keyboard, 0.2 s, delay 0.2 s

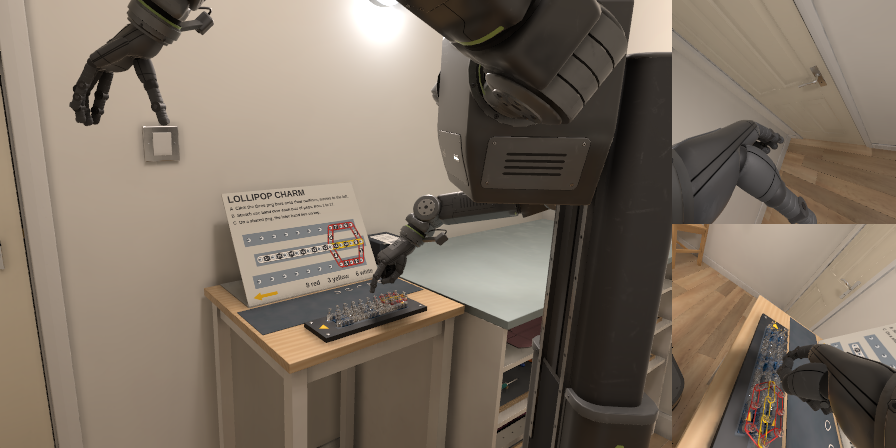R 138 397 1039, 0 100 0, -96 0 -26, 0, tips 28 67 79, 25 92 102, 5 33 54, -8 31 51, -18 31 47. L -281 6 635, 0 100 0, 100 0 -8, 81, tips 13 10 103, 18 -89 104, 3 -89 105, -11 -90 102, -24 -88 86. Base. Camera 466, 0 23 97, 100 -1 0

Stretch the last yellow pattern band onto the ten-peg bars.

R> d8 r1 w12 i1 q6 l2
